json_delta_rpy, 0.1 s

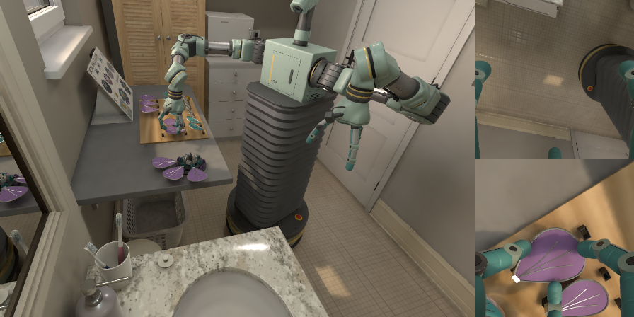R 541 -223 52, 10 -4 -99, 16 -99 6, 58, tips 0 -38 146, 31 18 146, -32 18 146. L 372 478 276, 0 0 -100, 40 -91 0, 142, tips 0 82 147, 71 -41 147, -71 -41 147. Base. Camera 1003 750 645, -55 -60 -58, -78 62 9

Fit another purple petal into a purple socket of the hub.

{"right": {"grip": 0.26, "middle": {"middle_x": 1.6, "middle_y": -1.2, "middle_z": -0.3}}}
